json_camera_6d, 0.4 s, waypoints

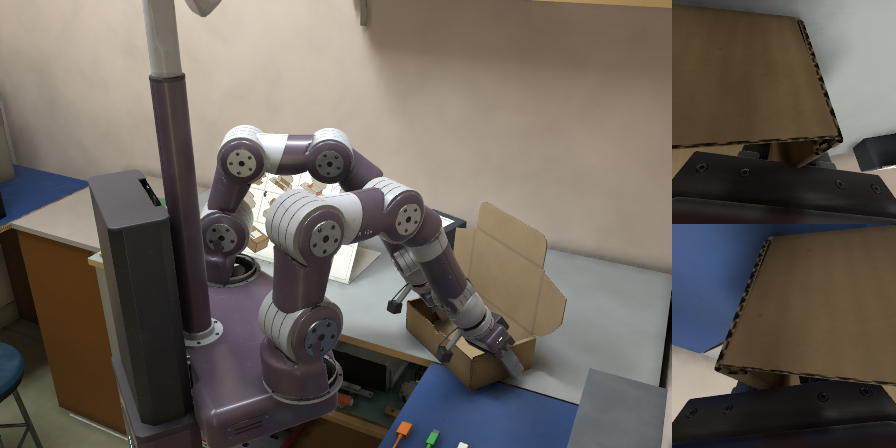R 348 287 1341, 58 71 41, -44 -15 88, 29. L 239 195 1531, 40 58 71, -43 -57 70, 28. Camera 874, -1 -90 -44
{"right": {"position": [0.348, 0.287, 1.341], "rotation": [-0.687, 0.692, -0.223, -0.443, -0.155, 0.883], "gripper": 0.029}, "left": {"position": [0.239, 0.195, 1.531], "rotation": [-0.813, 0.582, -0.023, -0.427, -0.569, 0.703], "gripper": 0.028}}

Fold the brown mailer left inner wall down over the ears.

{"right": {"position": [0.351, 0.292, 1.344], "rotation": [-0.683, 0.697, -0.220, -0.441, -0.154, 0.884], "gripper": 0.029}, "left": {"position": [0.240, 0.192, 1.531], "rotation": [-0.800, 0.599, -0.007, -0.437, -0.576, 0.691], "gripper": 0.028}}
